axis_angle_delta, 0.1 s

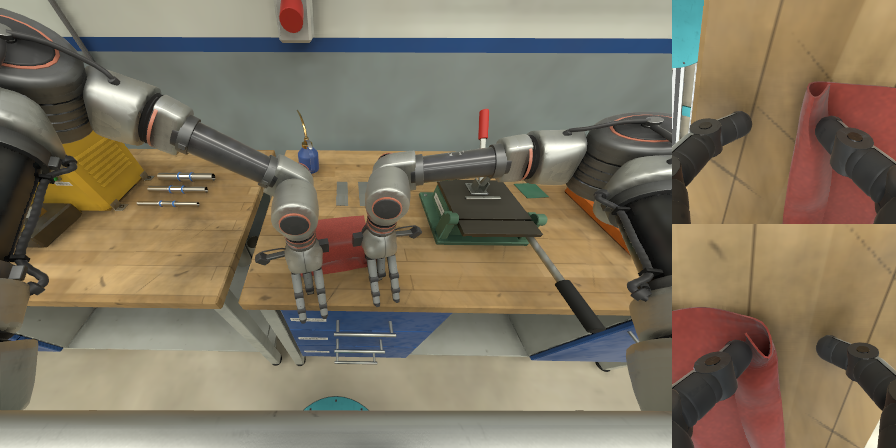R 437 -92 25, 1 0 -100, -98 -21 -1, 39, tips 0 -29 145, 23 102 129, 0 28 146, -23 102 129. L 402 68 23, 1 0 -100, 98 20 1, 39, tips 0 29 145, 23 -102 129, 0 -28 146, -23 -102 129. Base. Head 0 48. Camera 129 0 522, 67 0 -74, 0 -100 0

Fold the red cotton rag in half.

right position: -1.3 -0.3 -0.1; rotation: -0.48 0.87 -0.12 0.1; gripper: 4.0; thumb: 0.0 0.0 0.0; index: 0.0 0.0 0.0; middle: 0.0 0.0 0.0; ring: 0.0 0.0 0.0
left position: -1.3 -0.2 0.0; gripper: 3.9; thumb: 0.0 0.1 0.0; index: 0.0 0.0 0.0; middle: 0.0 -0.1 0.0; ring: 0.0 0.0 0.0
base: 0.0 0.0 0.0
head: -0.1 0.0
